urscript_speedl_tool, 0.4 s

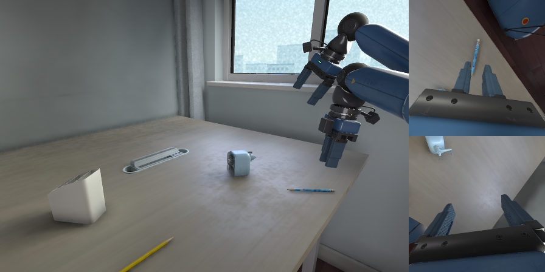R 344 93 791, -36 87 34, -15 -42 90, 94. L 342 255 585, -14 99 1, -7 0 -100, 26. Camera 355, 0 29 96, 100 1 0

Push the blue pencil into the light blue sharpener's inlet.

speedl(in_tool([-0.022, -0.033, 0.069, 0.00, 0.00, 0.00]), a=5) # right
rq_move(0) # right
speedl(in_tool([0.012, 0.000, 0.081, 0.00, 0.00, 0.00]), a=5) # left
rq_move(185) # left
